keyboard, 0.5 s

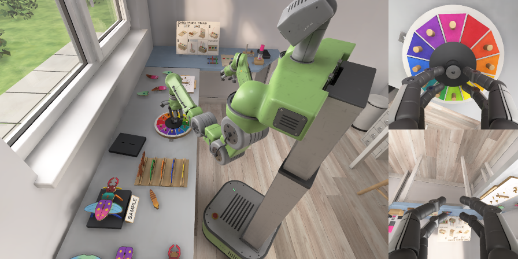R 236 693 1243, -15 76 63, -97 0 -22, 25, tips 18 -21 146, 18 20 146, -18 20 146, -18 -20 147. L -99 786 905, -1 100 0, -43 0 90, 35, tips 19 26 146, 18 -25 146, -18 -25 146, -18 26 146. Base. Camera 840, 1 70 72, 100 -2 0

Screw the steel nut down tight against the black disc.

L> a15 w9 q62 l1
